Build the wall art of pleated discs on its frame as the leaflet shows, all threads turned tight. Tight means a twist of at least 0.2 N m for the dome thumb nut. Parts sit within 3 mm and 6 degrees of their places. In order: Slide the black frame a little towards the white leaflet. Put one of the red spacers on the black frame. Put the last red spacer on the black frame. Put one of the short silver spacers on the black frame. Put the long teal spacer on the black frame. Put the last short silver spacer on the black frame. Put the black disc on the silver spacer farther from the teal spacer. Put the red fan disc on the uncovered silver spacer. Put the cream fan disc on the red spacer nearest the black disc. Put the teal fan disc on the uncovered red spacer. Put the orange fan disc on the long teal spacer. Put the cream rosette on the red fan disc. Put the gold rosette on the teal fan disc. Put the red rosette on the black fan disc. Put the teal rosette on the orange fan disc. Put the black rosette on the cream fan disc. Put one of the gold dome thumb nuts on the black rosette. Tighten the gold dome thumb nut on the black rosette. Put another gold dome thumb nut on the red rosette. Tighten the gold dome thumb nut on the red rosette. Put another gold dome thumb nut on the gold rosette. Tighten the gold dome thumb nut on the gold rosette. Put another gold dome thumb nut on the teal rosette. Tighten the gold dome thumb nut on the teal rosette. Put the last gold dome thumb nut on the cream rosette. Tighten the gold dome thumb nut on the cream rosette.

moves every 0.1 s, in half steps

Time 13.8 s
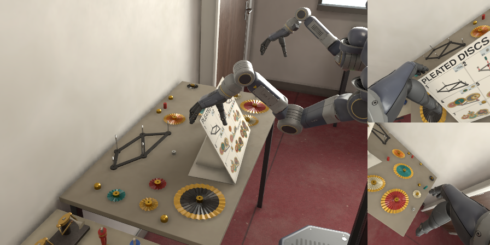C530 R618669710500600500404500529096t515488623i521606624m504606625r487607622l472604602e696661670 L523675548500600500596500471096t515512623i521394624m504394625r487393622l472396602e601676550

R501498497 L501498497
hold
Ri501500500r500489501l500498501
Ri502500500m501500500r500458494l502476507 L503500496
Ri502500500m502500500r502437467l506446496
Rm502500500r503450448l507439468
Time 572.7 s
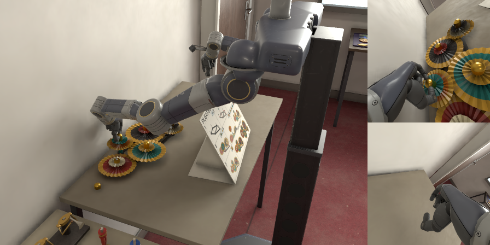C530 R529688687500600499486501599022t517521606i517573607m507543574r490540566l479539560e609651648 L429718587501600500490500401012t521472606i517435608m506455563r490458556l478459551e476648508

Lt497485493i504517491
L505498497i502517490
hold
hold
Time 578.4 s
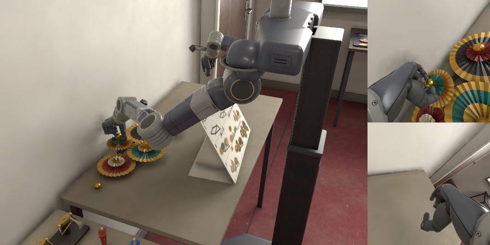C530 R529687687500600499486501599022t517521606i517573607m507543574r490540566l479539560e609651648 L429718586500600500570500428011t524472607i518435609m507455563r490458556l478458551e478653495

hold
hold
L501498497500500500500t491483491i504520487m500500499
hold
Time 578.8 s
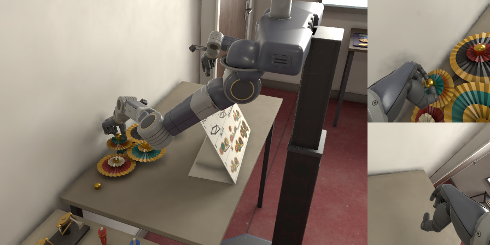C530 R529687687500600499486501599022t517521606i517573607m507543574r490540566l479539560e609651648 L429718586501600500571500429011t524472607i518436609m507455563r490457556l478458551e478653495

hold
hold
Lt496487494i503516491
L503500501500506500500t497495498i501506497
L506500501t500501500i500499500
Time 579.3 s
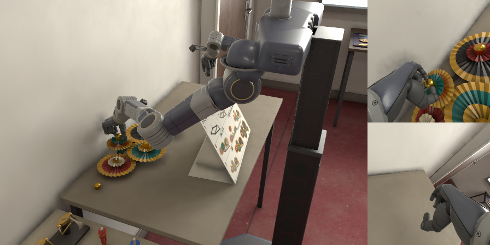C530 R529687687500600499485501599022t517521606i517573607m507543574r490540566l479539560e609651648 L429718586501600500570499428011t524472607i517436609m507455562r490457556l478458551e478653495

Lt500502500i500498500
L504500499500504500500t500504500i500496500
Lt500505501i500496499
Lt496506501i499493499m500501505r500502504l501502503
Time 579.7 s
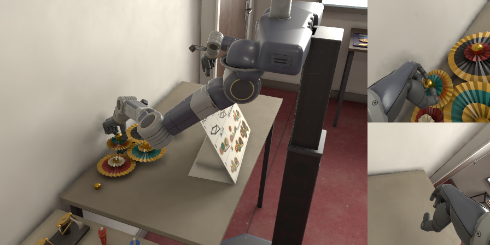C530 R529688687500600499486501599022t517521606i517573607m507543574r490540566l479539560e609651648 L430718586501600500568499427019t524477607i517431608m507455562r490457556l478458551e478653496

Lt494503499i499495499m500501506l500501503
Lm500500506r500502507l500501504
Lt497500499m500500506l500501502
Lt498500500m500500506r500500504l500500502
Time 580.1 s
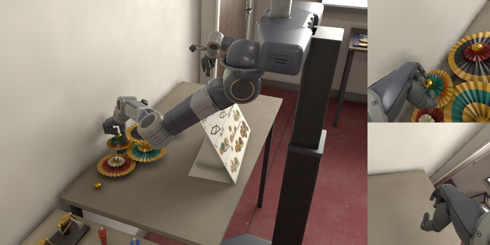C530 R529687687500600499485501599022t517521606i517573607m507543574r490540566l479539560e609651648 L429718586501600500568499427022t518479606i516427607m507456571r490460563l478460555e478653495

Li500501500r500500502l501502503
Lr500500502l501501504
Lr500500502
hold
hold
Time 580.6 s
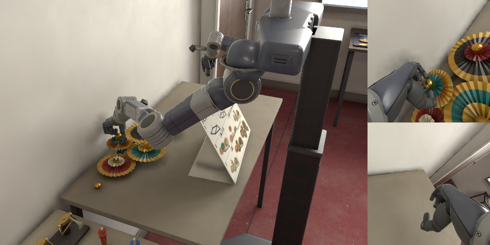C530 R529687687500600499485501599022t517521606i517573607m507543574r490540566l479539560e609651648 L429718586501600500568499427022t517479606i517428607m507456574r490460566l479461559e478653495

L502494499
L502482499
L502468492501498502500
L503470469501496502500
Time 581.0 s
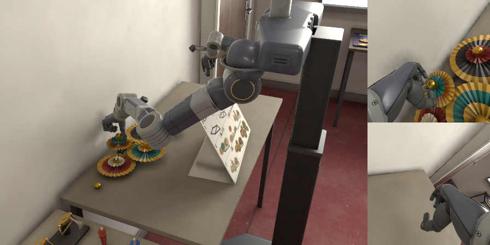C530 R529688687500600499485501599022t517521606i517573607m507543574r490540566l479539560e609651648 L429713585500600500569500428022t517479606i517428607m507456574r490460566l479461559e477653494

L505478446500492500500
L508490421500488500500e514512434
L511500404500484500500e525518421
L515508399499484498500
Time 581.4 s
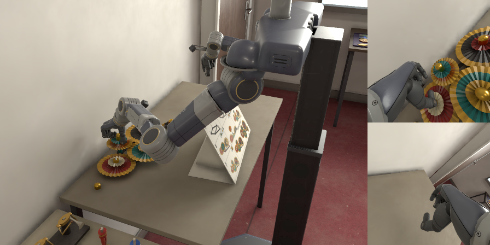C530 R529687687500600499485501599022t517521606i517573607m507543574r490540566l479539560e609651648 L431712567500600500576500435022t517479606i517428607m507456574r490460566l479461559e481656479

L513510400499486498500
L496520407500496500500
L474528414500508500500e522494447
L457530416499516498500e503478457
